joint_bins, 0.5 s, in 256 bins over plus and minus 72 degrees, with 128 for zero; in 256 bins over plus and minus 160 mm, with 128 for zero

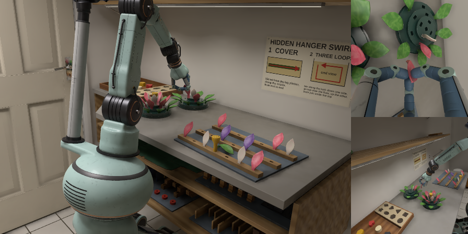R joints -13 -3 118 -26 30 89, 463 53 127, 47 -9 -88, 46 -82 33, 4, tips 0 -10 132, 10 6 133, -8 4 132. Torso joints 167. Base. Camera -830 -818 499, 77 55 -32, 59 -81 2

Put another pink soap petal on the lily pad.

116 143 115 103 129 179 0 128 128 128 128 128 128 128 128 128 128 128 128 128
